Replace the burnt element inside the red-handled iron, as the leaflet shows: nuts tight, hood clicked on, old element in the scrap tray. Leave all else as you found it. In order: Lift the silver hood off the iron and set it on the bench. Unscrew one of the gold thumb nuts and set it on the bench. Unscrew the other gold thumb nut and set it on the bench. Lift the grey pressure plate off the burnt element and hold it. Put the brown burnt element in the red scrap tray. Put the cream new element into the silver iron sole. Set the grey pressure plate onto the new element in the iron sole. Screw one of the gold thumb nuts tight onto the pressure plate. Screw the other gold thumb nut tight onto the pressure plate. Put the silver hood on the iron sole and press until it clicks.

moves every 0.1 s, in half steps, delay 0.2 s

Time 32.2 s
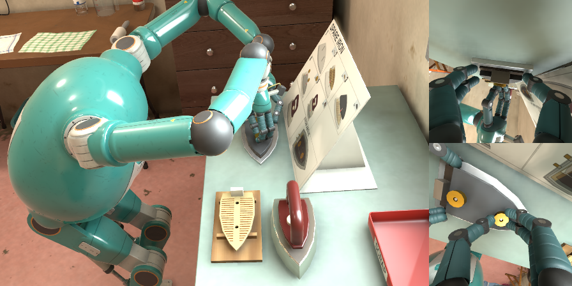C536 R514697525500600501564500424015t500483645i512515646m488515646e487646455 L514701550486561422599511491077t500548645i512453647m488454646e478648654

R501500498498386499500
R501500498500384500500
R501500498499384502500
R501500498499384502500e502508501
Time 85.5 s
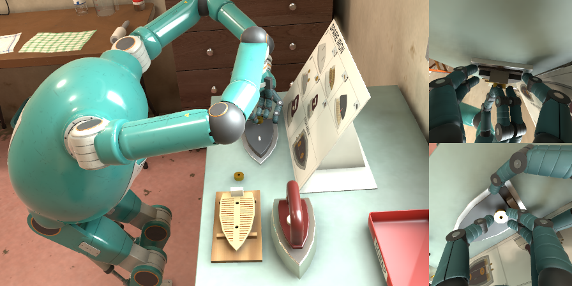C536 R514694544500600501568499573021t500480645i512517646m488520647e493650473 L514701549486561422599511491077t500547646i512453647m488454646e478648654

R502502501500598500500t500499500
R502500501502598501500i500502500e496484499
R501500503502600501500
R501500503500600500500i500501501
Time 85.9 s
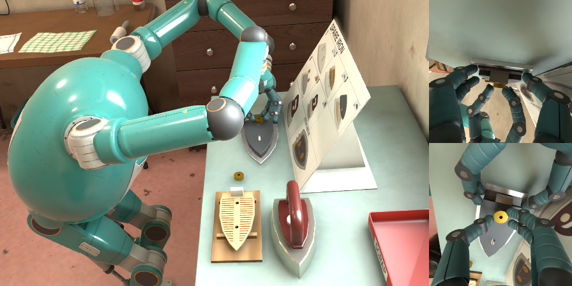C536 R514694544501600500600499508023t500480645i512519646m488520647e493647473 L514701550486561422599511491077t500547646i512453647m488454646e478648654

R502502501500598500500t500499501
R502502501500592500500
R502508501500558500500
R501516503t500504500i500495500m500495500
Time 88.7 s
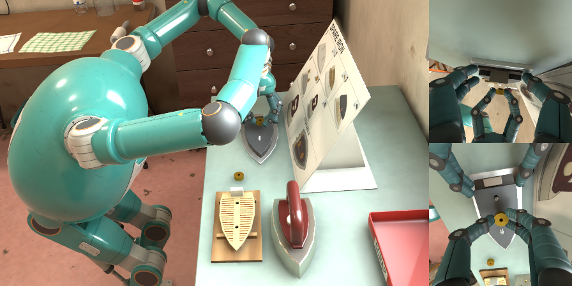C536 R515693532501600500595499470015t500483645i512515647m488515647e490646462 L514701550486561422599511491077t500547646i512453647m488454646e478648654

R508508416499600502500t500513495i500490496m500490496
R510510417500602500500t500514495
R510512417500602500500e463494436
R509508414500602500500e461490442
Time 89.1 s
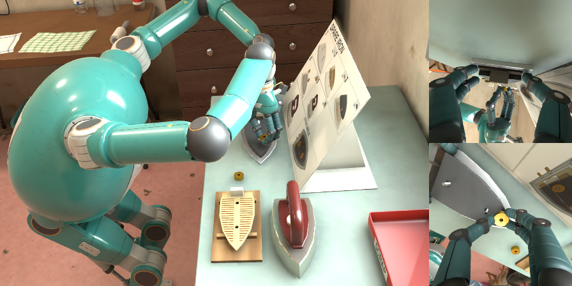C536 R517695514500600500549500413015t500483645i512515646m488515646e484646447 L514701550486561422599511491077t500547646i512453647m488454646e478648654

R508506416500602500500e459492446
R507510418499600502500
R508512422499594502500
R507522443498568499500
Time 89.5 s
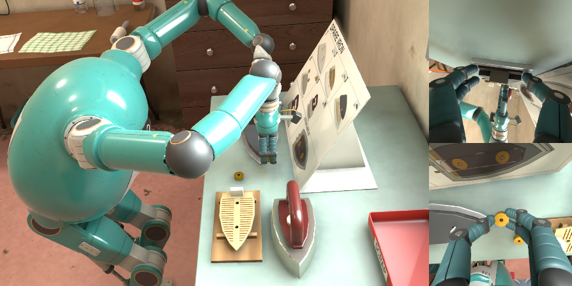C536 R519696496500600500475500403015t500483645i512515646m488515647e475644435 L514701550486561422599511491077t500547646i512453647m488454646e478648654

R504530470498536499500 Li500541491
R502528488500516500500t500511496i500491497m500491497
R501520496t500509497i500493498m500493498
R502510501
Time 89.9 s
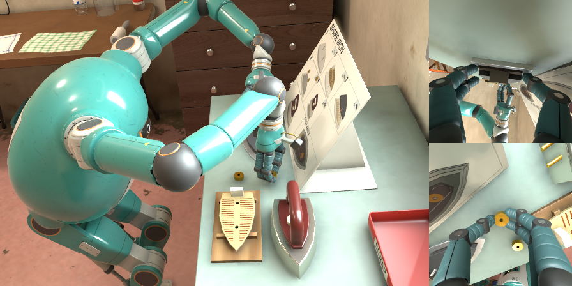C536 R519702487500600500443500418015t500483646i512515647m488515647e471646430 L514701550486561422599511491077t500547646i512453647m488454646e478648654

hold
Rt500511496i500491497m500491497
Rt500512495i500490496m500490496
Rt500510496i500492497m500492497
Rt500503499i500497499m500497499
Rt500499500i500501500m500501500
Rt500498500i500502500m500502500
Rt500497500i500504500m500504500
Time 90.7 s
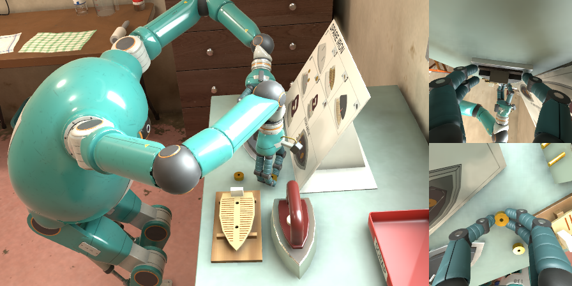C536 R519702487500600500443500418015t500483645i512516647m488515647e471647430 L514701550486561422599511491077t500547646i512453647m488454646e478648654

Rt500496500i500504500m500504500
Ri500504500m500504500
Rt500496500m500504500
Ri500503501
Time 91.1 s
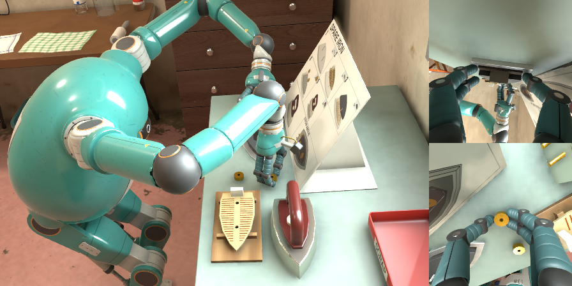C536 R520702487500600500443500418022t500480645i512519646m488518646e471647430 L514701550486561422599511491077t500547646i512453647m488454646e478648654

Rm500503501
Rt500498501i500503501m500502501
Ri500501500
Rt500505499i500496499m500497499
Rt500510497i500492498m500493498 L500512500503500499500t500480498i500537493m500495500
Rt500512496i500491497m500491497 L499494496509500499500t500487499i500532495m500491500
Rt500507498i500494499m500494499 L498474487520502496500t500489500i500530496
Rt500499501i500499501m500500501 L495450465543504492500t500490501i500528497e522428436
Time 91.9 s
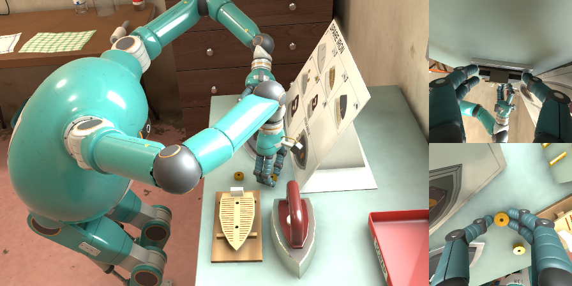C536 R520703487500600500443500418018t500482644i512517646m488517645e471647430 L514701550486562422599511491078t500548646i512453647m488452646e478647653

Rt500496501i500502501m500502501 L493438447568506487500t500495501i500508500
Rt500497501 L494448437580504483500t500508501i500478503
L496464437578502483500t500515499i500469502m500499500
L496480444571502484500t500514499i500473500e513440335
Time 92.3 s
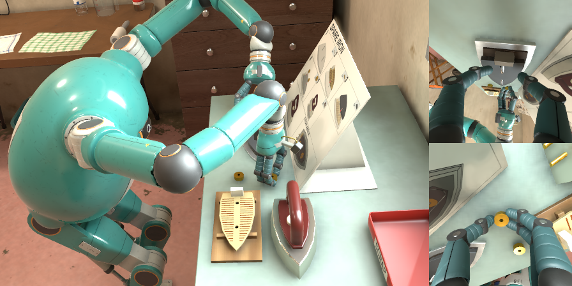C536 R520703488500600500443500418019t500481645i512517646m488517646e471647430 L513693544488583445599508491060t500539646i512479645m488446646e482634640

Ri500503500m500502500 L495492452560502487500t500510499e511478358
L496498469535502491500e507496413
hold
hold
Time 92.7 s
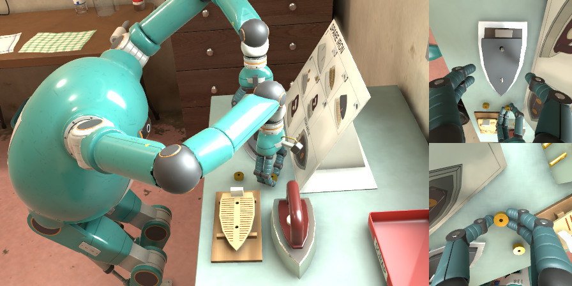C536 R520703487500600500443500418021t500480645i512518646m488518646e471647430 L512689532500600498600500491092t500555646i512447647m488445646e486620602

L499500502499500502500
hold
L501502498500500500500
hold
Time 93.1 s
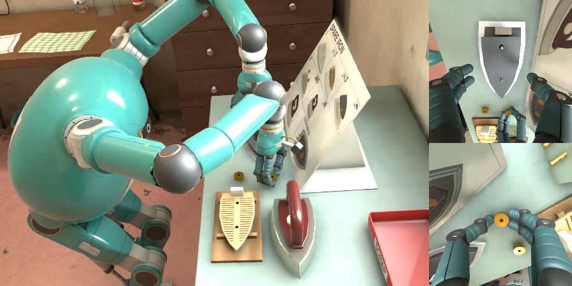C536 R520703488500600500443500418022t500480645i512520646m488519646e471647430 L512689532500600500600500491094t500556646i512446646m488445646e486620602

hold
L501522503499496502500t500499500m500501500
L503542503501494504500
L505548504501494503500
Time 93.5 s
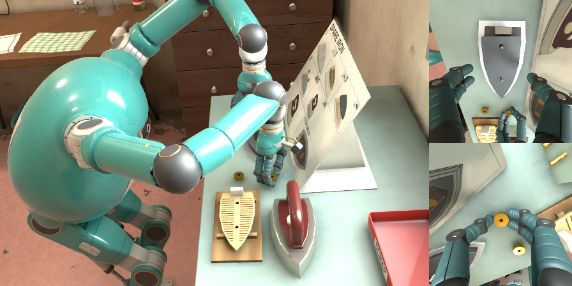C536 R520703487500600500443500418022t500480645i512520646m488519646e471647430 L512689532500600500600500491094t500556646i512446646m488445646e486620602

L504542501499494502500
L502536501
L500526500
L500516500
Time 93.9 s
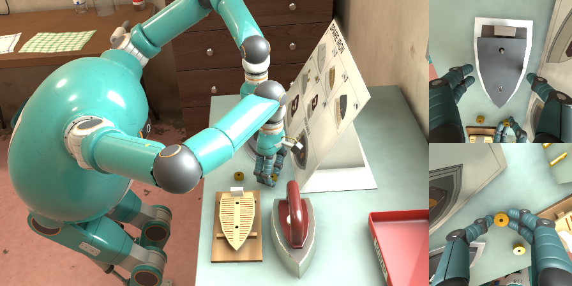C536 R520703487500600500443500418022t500480645i512520646m488519646e471647430 L513699533498600500600502496092t500555646i512446646m488446646e489624602

hold
L500500500
Lt500496500i500505500m500505500
hold
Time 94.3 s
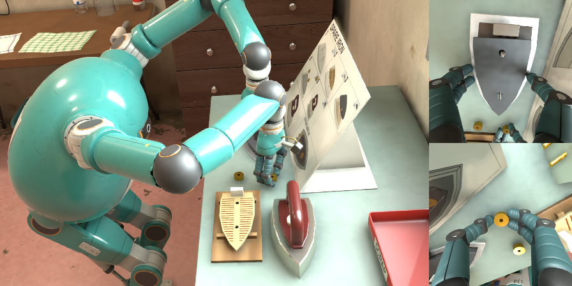C536 R520703488500600500443500418022t500480645i512520646m488519646e471647430 L513702533498600500600502496092t500555646i512446646m488446646e489625602

Lt500496500i500506500m500505500
Lt500497500i500506500m500505500
Li500505500m500505500
Lt500498500i500505500m500505500
Lt500497500i500501500m500505500
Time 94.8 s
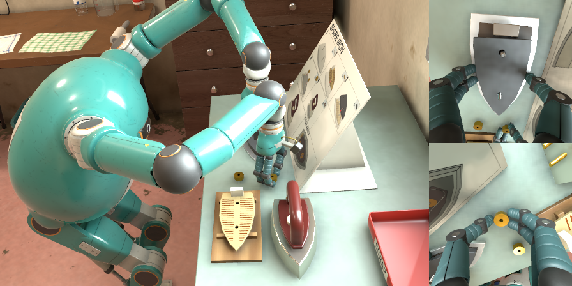C536 R520703487500600500443500418022t500480645i512520646m488519646e471647430 L513702533498600500600502496083t500551645i512452646m488452646e489625602

Lt500496500m500505500
Lt500494500i500506500m500505500
Lt500478498i500518499m500516499
Lt500464494i500529496m500527496
Lt500460491i500532495m500531494
L500500500t500458490i500534494m500532493
L500492500m500532493
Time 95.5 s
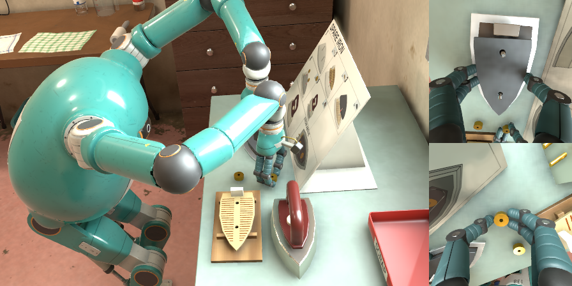C536 R520703487500600500443500418022t500480645i512520646m488519646e471647430 L513701532498600500600502496074t500547645i512455646m488457647e489625602

L500482500
L500474500
Ri500499500 L500470500
L500472500
L500470500
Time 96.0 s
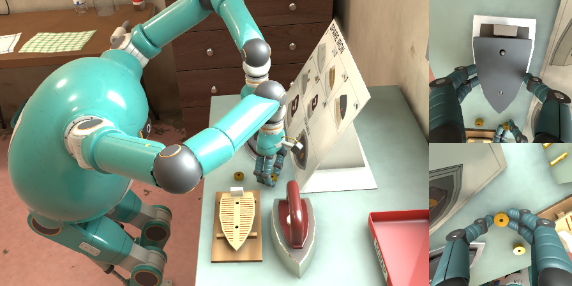C536 R520703488500600500443500418022t500480645i512520646m488519646e471647430 L513698533498600500600502496074t500547645i512455646m488458647e489624602

L501476498
hold
L500496500
hold
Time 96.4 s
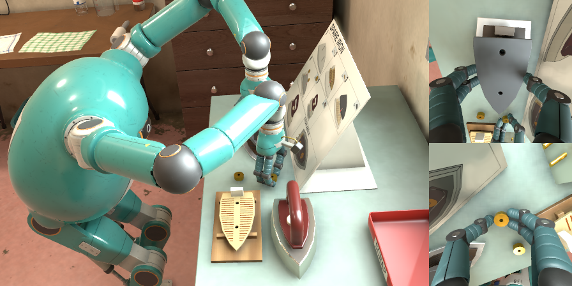C536 R520703488500600500443500418022t500480645i512519646m488519646e471647430 L513694532498600500600502496074t500547645i512455646m488458647e488623602

hold
R499482508500498500500t500503500i500497500m500496500 L492486525500506500500
R499462521500494500500t500507498i500493499m500493499 L483476549500512500500
R497448552500488500500t500512496i500490498m500490498 L475468566498516499500
R494448578500480500500t500497501i500502501m500502501 L472468569498518499500e486500578
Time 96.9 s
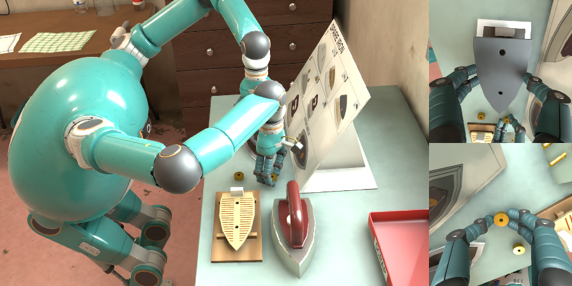C536 R520700488500600501444500417019t500481645i512518646m488518646e472645431 L512693536498600500600502493074t500547645i512455646m488458647e487621608

R494450591498476499500e537470564 L474468569498518499500e483504579
R495452589500478500500 L476470568499516502500e483508573
R496470556500486500500 L486478542499510502500
hold
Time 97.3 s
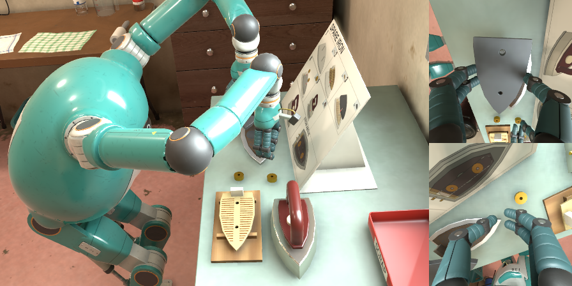C536 R519689505500600500457500410018t500482645i512517646m488517646e479640444 L507687551499600499598501480074t500547645i512455646m488458647e483622625

R499502497m500501500 L499496496
hold
hold
R498496525500494500500 L491484526500506500500
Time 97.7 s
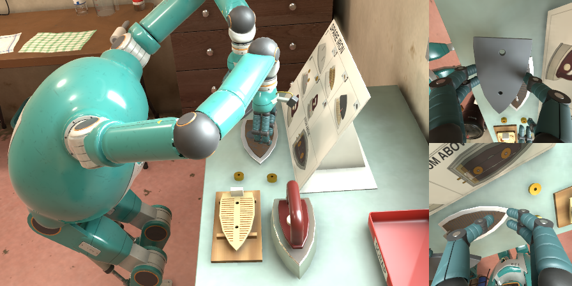C536 R518687510500600500461500408021t500480646i512518647m488518647e480639446 L506685554498600499597502477074t500547645i512455647m488458647e483622626

R496494549500488500500 L480474550498512499500
R493490574500482500500 L474468569498516499500e476518570
R493488587500478500500 L471466577499520502500e471520572
R494486591500478500500 L473466577499520502500
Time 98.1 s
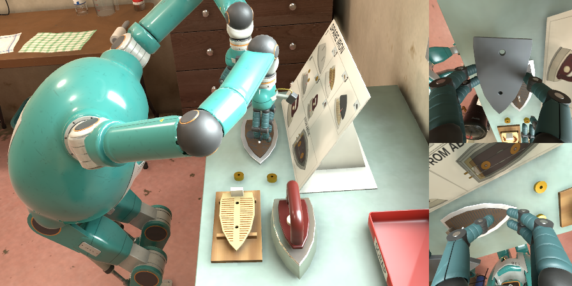C536 R518686515500600500465500406021t500480646i512519647m488519647e482639449 L504683559498600499596502473074t500547645i512455647m488458647e480622632

R492486590500478500500 L472464575498520499500
R492488590500478500500 L474468569498518499500
R493488588501478498500 L479472556499514502500
R493490574503480499500 L487482531
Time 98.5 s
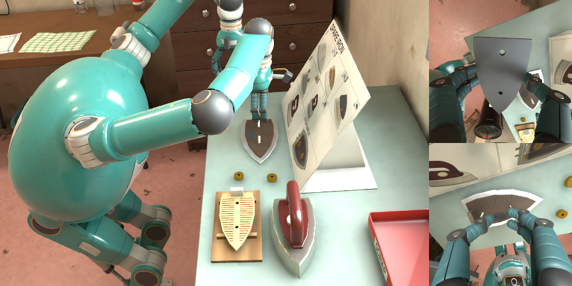C536 R516683534500600499481499402021t500480646i512519647m488519647e488637466 L498676576498600498591501459074t500547645i512455647m488458647e472626647

R496492556502486501500
R498496531500492500500
L501496498500500500500
hold
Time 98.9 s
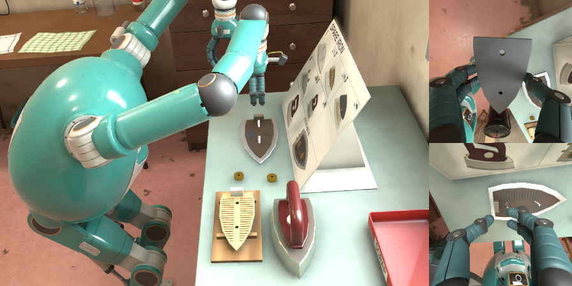C536 R515681551500600500496500400021t500480646i512519647m488519647e490636482 L495673584497600498588502453074t500547645i512455647m488458647e467627653

hold
hold
hold
hold
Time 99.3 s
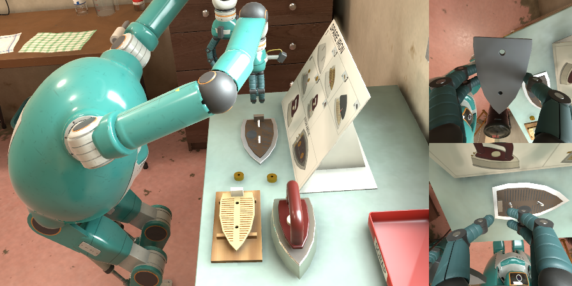C536 R515681552500600500496500400021t500480646i512519647m488519647e490636482 L495673584497600498588502453074t500547645i512455647m488458647e467627653

R499498497
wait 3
R499520502t500501500i500499500m500499500
R501542503e506516496
R501556503500502500500e506520494
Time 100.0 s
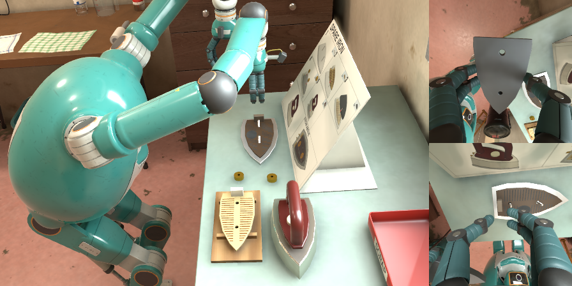C536 R515681551500600500496500400021t500480646i512519647m488519647e490637481 L495673584497600498588502453074t500547645i512455647m488458647e467627653

R503554503
R501546503
R499534502
R498528499
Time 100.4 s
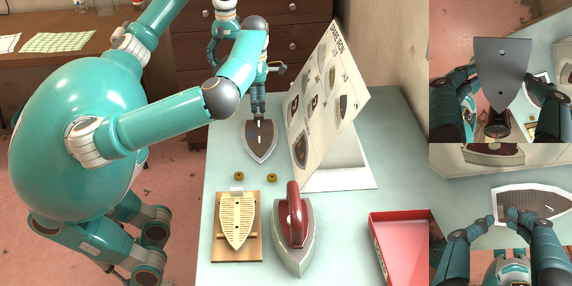C536 R515693552500600500495500400020t500481645i512518647m488518647e492642481 L495673584497600498588502453074t500547645i512455647m488458647e467627653

R500522500t500504500i500496500m500496500
R501512498t500505500i500495500m500495500
R499506496t500505500i500495500m500495500
Rt500505500i500495500m500495500
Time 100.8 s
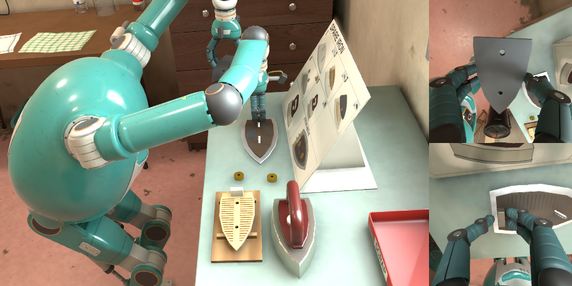C536 R515698552500600500495500400016t500483646i512516647m488516647e493644480 L495673584497600498588502453074t500547645i512455647m488458647e467627653

R499498497t500505500i500495500m500495500
R499494497t500501499i500499499m500499499
R501488498t500513494i500490496m500490496
R500482500t500524486i500481490m500481490
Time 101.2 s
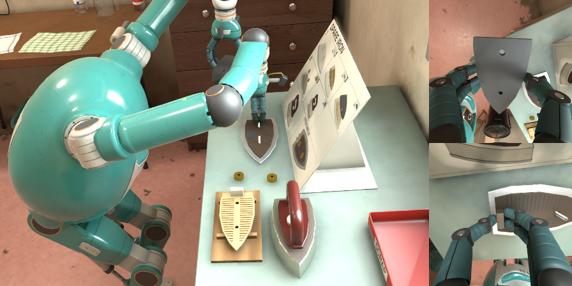C536 R515699552500600500495500400009t500486646i512512647m488513647e493644480 L495673584497600498588502453074t500547645i512455647m488458647e467627653

R498478499t500531481i500475487m500475487
R498474499i500475487
R500472500m500475487
R500474500
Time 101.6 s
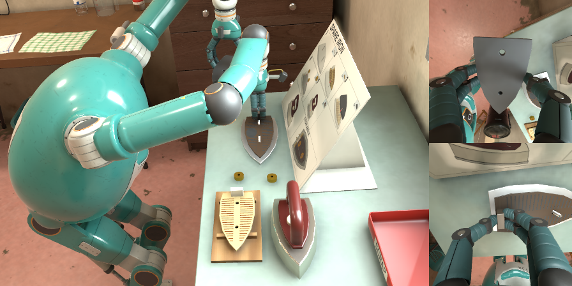C536 R515695551500600500495500400006t500489644i512511646m488512646e492643480 L495673584497600498588502453074t500547645i512455647m488458647e467627653

R499476502i500475487
R500486500
hold
hold
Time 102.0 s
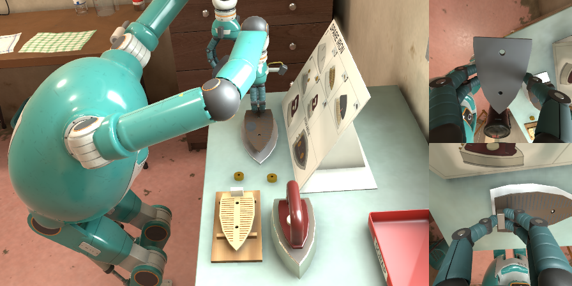C536 R515689552500600500495500400005t500489644i512511646m488512646e491640481 L495673584497600498588502453074t500547645i512455647m488458647e467627653

hold
R484494478 L497492490
R470488453 L493488483
R458484431 L491486478
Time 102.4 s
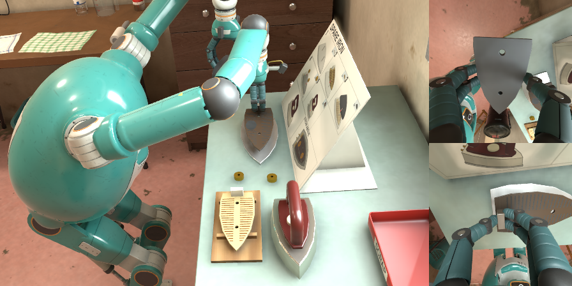C536 R515689551500600500495500400005t500489644i512511646m488512646e491640480 L495673584497600498588502453074t500547645i512455647m488458647e467627653

R451482422e477486414 L492488480
R447480416e468482409 L496492488
R447478416
R447480416
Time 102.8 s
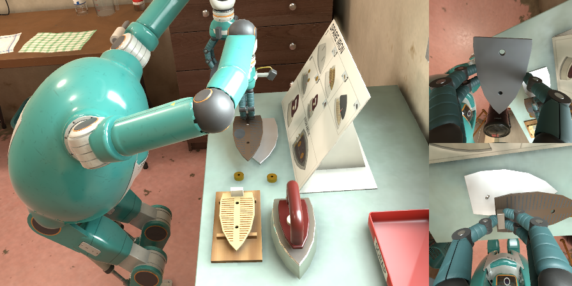C536 R504685533501600500495500400005t500489644i512511646m488512646e486636460 L494672580497600498588502453074t500547645i512455647m488458647e469625650

R448482418
R457484430
R466486446
R481492470
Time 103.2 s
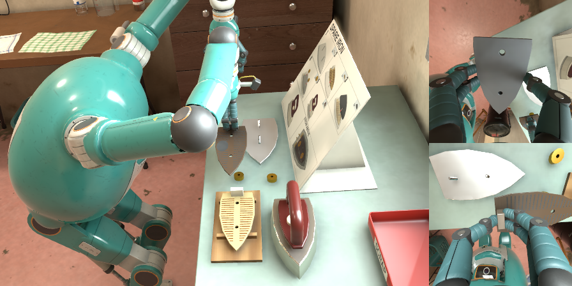C536 R493681516501600500495500400005t500489644i512511646m488512646e477635443 L494672580497600498588502453074t500547645i512455647m488458647e469625650

hold
R500500500
hold
B501500500
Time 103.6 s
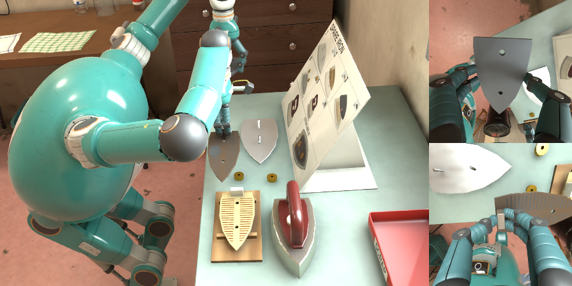C536 R491680512500600500495500400005t500489644i512511646m488512646e475635440 L494672580497600498588502453074t500547645i512455647m488458647e469625650

B509501505
Rt500528483i500474486 B524503512
B539506520
B549508525
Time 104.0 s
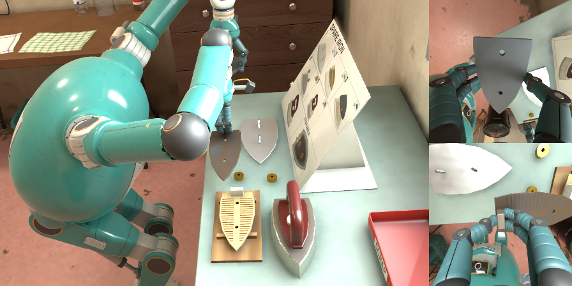C536 R493680513500600500496500400005t500489644i512511646m488512646e477635440 L495671581498600498589501454074t500547645i512455647m488458647e470625651

B551508526
B545507523
L494492498 B533505517
B517503509
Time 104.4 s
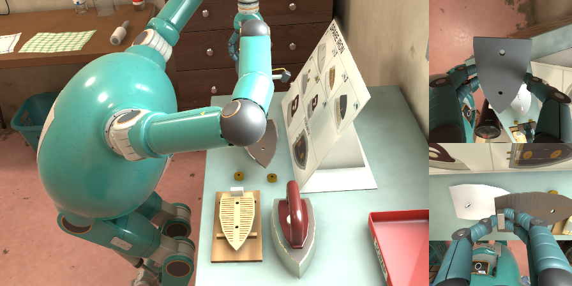C536 R519681525500600500504500400005t500489644i512511646m488511646e509635451 L516672592497600498592502462074t500547645i512455647m488458647e485625660

hold
hold
hold
hold
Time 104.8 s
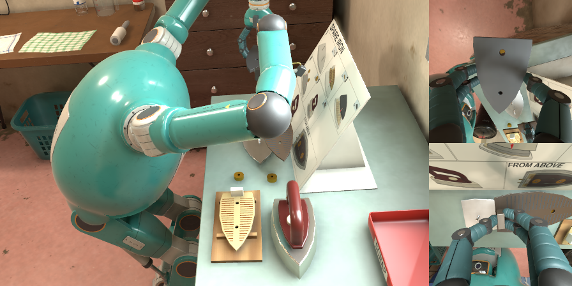C536 R523680527500600500506500400005t500489644i512511646m488511646e515635454 L519671595497600498593502463074t500547645i512455647m488458647e487625662

hold
hold
hold
R505484474
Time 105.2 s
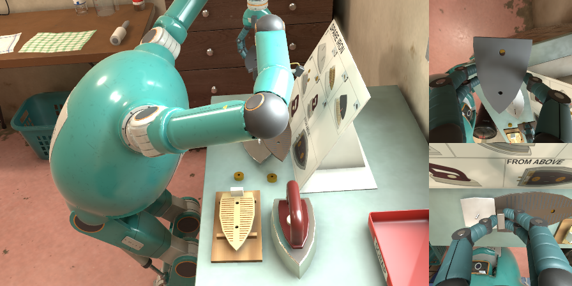C536 R523680527500600500506500400005t500489644i512511646m488511646e515635454 L519672595497600498593502463074t500547645i512455647m488458647e487625662

R512466447499502497500
R517456427498502495500
R517452421498500495500
R517450419498500495500
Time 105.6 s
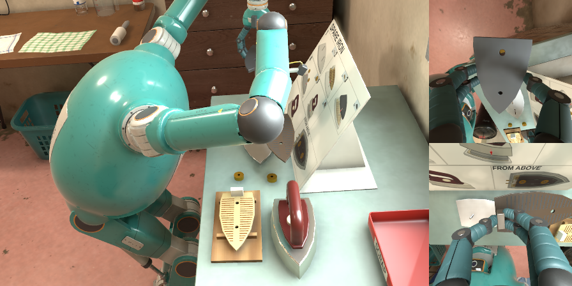C536 R526674518502600499505499400005t500489644i512511646m488511646e510635447 L519671595497600498593502463074t500547645i512455647m488458647e487625662

R517450419497502497500
R518448417497502497500e458494462
R518450417498502495500e457492466
R517450419498502495500e457488470
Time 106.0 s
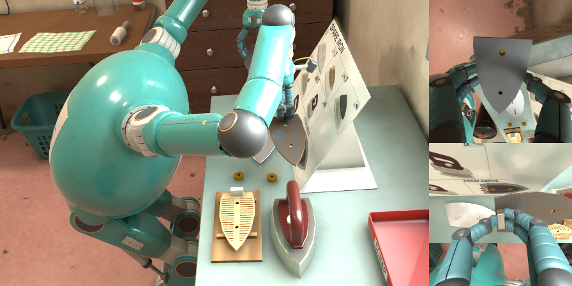C536 R530663500505600498504498400005t500489644i512511646m488511646e501634437 L519672595497600498593502463074t500547645i512455647m488458647e487625662

R519450420498502495500e455482476
R522454419495502496500e452476479
R525462416495502496500e453476482
R535480417498502495500e465490484
